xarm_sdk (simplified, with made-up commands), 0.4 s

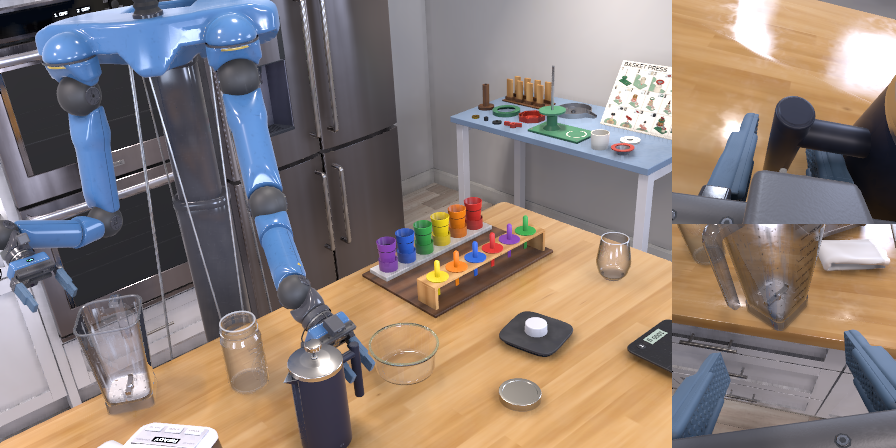R 491 -245 197, 56 63 -53, 80 -58 16, 94. L 771 482 128, 67 58 -47, 65 -76 0, 42. Base. Camera 1955 546 1049, -89 -6 -44, -1 99 -11
right.set_servo_cartesian([491.1, -245.0, 197.1, 163.7, -56.4, 67.6])
right.set_gripper_position(850)
left.set_servo_cartesian([770.6, 481.7, 128.3, -179.7, -61.9, 40.5])
left.set_gripper_position(379)
base.move(0.0, 0.0, 0.0)

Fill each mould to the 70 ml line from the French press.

right.set_servo_cartesian([490.8, -245.2, 197.2, 163.7, -56.4, 67.6])
left.set_servo_cartesian([771.6, 482.7, 129.6, -179.7, -61.9, 40.4])
left.set_gripper_position(0)
base.move(-0.1, -0.1, 0.0)
